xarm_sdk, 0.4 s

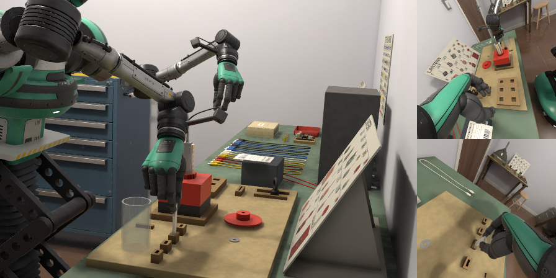R 497 -223 97, 10 0 -99, -1 -100 0, 2, tips 15 33 124, 16 57 125, 7 43 72, -9 40 64, -21 39 58. L 466 283 236, -15 -8 -99, -46 89 -1, 32, tips 15 -23 124, 23 -70 126, 6 -71 126, -10 -40 66, -22 -40 60. Base. Camera 800 -1215 438, -23 95 -19, 97 24 4
right.set_servo_cartesian([496.7, -222.9, 97.5, -179.9, -6.0, -0.5])
right.set_gripper_position(20)
right.move_thumb(15.3, 33.1, 124.1)
right.move_index(16.3, 57.3, 125.1)
right.move_middle(6.7, 43.4, 72.1)
right.move_ring(-9.5, 40.3, 63.8)
right.move_little(-21.0, 39.1, 57.7)
left.set_servo_cartesian([465.8, 283.2, 235.9, -179.6, -9.9, -153.0])
left.set_gripper_position(284)
left.move_thumb(15.1, -23.1, 124.4)
left.move_index(23.5, -69.9, 125.5)
left.move_middle(6.0, -70.5, 125.5)
left.move_ring(-9.7, -40.5, 66.2)
left.move_little(-21.8, -39.5, 59.6)
base.move(0.0, 0.0, 0.0)

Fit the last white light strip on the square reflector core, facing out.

right.set_servo_cartesian([496.9, -220.6, 133.1, -179.9, -6.0, 1.0])
right.set_gripper_position(0)
right.move_thumb(16.2, 44.5, 120.6)
right.move_index(18.2, 46.3, 121.3)
right.move_middle(6.7, 43.4, 67.4)
right.move_ring(-9.9, 40.2, 59.5)
right.move_little(-20.4, 39.2, 54.9)
left.set_servo_cartesian([465.7, 283.2, 236.0, -179.6, -9.9, -153.0])
left.move_thumb(14.9, -23.2, 124.4)
left.move_ring(-9.8, -40.6, 65.4)
left.move_little(-21.6, -39.5, 59.7)
base.move(-0.1, 0.0, 0.0)
